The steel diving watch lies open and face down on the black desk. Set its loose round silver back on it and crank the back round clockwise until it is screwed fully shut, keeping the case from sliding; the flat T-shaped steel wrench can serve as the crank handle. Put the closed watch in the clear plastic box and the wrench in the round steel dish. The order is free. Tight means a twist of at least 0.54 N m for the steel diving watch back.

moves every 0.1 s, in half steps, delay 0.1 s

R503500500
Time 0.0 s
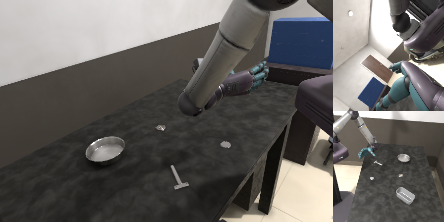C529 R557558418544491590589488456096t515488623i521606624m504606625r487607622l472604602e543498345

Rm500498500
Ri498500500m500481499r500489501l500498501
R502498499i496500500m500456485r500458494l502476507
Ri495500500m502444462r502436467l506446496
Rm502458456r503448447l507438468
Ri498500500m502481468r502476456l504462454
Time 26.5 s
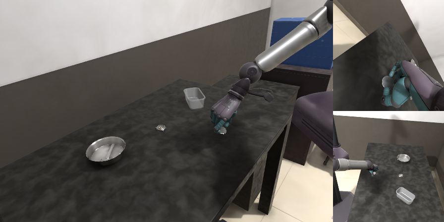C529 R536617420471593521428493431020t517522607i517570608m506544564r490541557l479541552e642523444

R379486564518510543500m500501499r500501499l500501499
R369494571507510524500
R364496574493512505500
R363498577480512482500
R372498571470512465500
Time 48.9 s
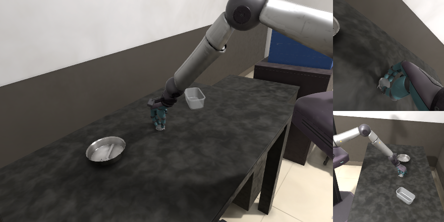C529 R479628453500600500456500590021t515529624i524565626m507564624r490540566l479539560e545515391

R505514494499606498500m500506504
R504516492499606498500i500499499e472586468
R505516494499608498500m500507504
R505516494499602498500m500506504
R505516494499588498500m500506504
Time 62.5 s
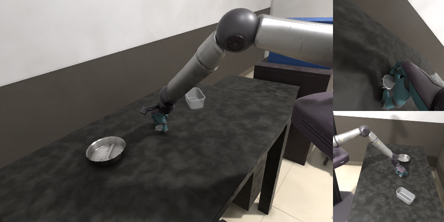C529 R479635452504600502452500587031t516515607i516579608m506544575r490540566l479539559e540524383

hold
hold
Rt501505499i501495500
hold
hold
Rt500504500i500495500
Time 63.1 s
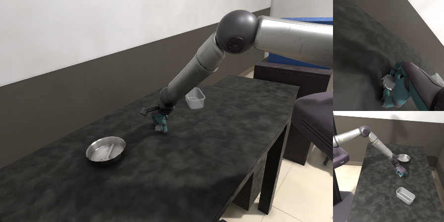C529 R479635453504600502451500587024t516520606i517574608m506544575r490540566l479539559e540524382

Rt500503500i500495500
Rt500501500i499500500
Rt500501499i500497499m500500499
Rt500505498i501494498m500500497r500500497l500500498
Rt501508498i502491497
Rm500500497l501500497
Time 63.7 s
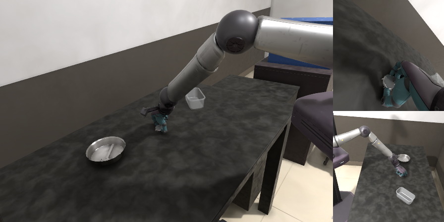C529 R479636452504600502451500587022t516521606i517572607m506544572r491540564l479539558e540524382

R503494498t501510498i501490498m500500497r500500497
R502484499m500500497l501501498
R502476499m500500497r500500497l500500498
R502468499m500500497r500500497l500500498
R502458499501500502500
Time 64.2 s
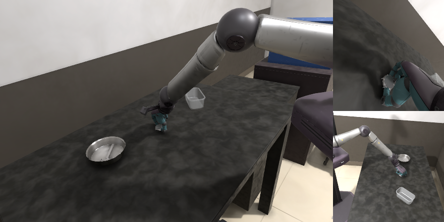C529 R479633452504600502451500587022t517521607i517571608m506544568r491540561l479540555e540521382

R500442497502500503500m500500497r499501497l500501498
R503422498508502514500
R509406499515502528500i502490496m500500497l500501498
R525400511526502548500
R546404534537502562500m500501498r500501499l500501499
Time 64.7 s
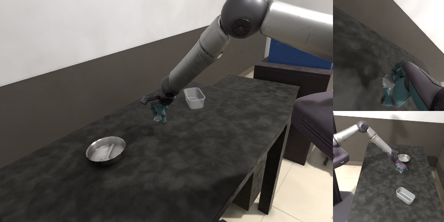C529 R479619453493599508453490588022t517521607i517571608m506544564r490541557l479541552e541511372

R567412560542502563500
R581426587540504553500
R592446606533506533500r500502499
R598470617522508514500
R598488621508508494500
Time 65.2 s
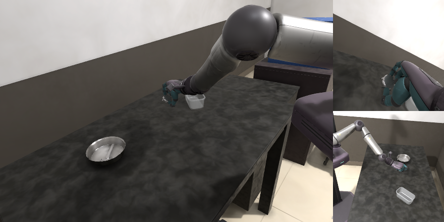C529 R496602472459584536467450580022t517521607i517571608m506545563r490543556l478542551e537523362

R595498624493508476500
R585504609480508465500
R565506584475506464500
R546504561472504468500
R535504549474502470500
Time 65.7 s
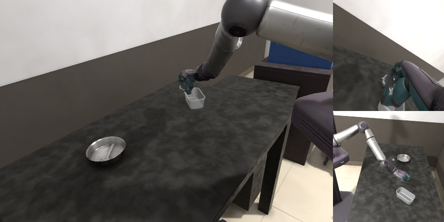C529 R512604493478594527462466586022t517521607i517571608m506545563r490543556l478542551e548508391

R534502547475502471500
R533508550476502473500e639462659
R534514555474502474500e635500649
R531526547476502480500e602530616
R525536531481502487500e560544578
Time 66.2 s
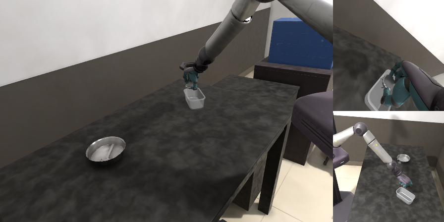C529 R520608503500600508460492591022t517521607i517571608m506545563r490543556l478542551e575501422

R515534514490500493500e524538541
R507520503
hold
hold
hold
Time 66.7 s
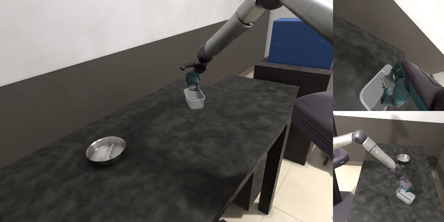C529 R523613506504600502460500592022t517521607i517571608m506545563r490543556l478542551e578505427

hold
hold
R499498498
hold
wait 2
R502516499498498501500
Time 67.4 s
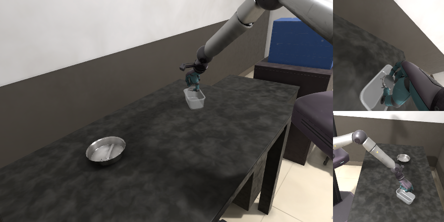C529 R523613506504600502460500592022t517521607i517571608m506545563r490543556l478542551e578506427

R500534500498496501500
R500556500
R500564500
R500568497
R503564498
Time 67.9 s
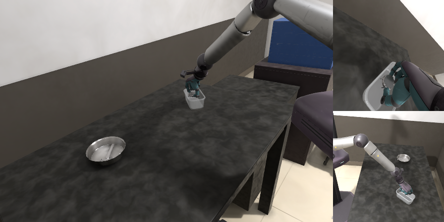C529 R522626507504600501458501591022t517521607i517571608m506545563r490543556l478542551e576514430

R503554498
R500540497
R499526498
R499516498
R499508498
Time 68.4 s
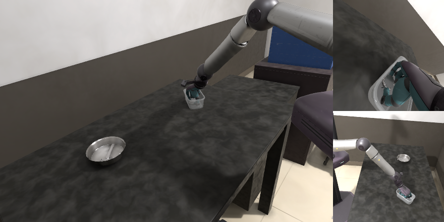C529 R522634506504600501458501591022t517521607i517571608m506545563r490543556l478542551e573521430

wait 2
R503500498
hold
Rt500508498i501493498
Rt500503499i500497499
Rt500499500i500501500
Rt499497500i500503500
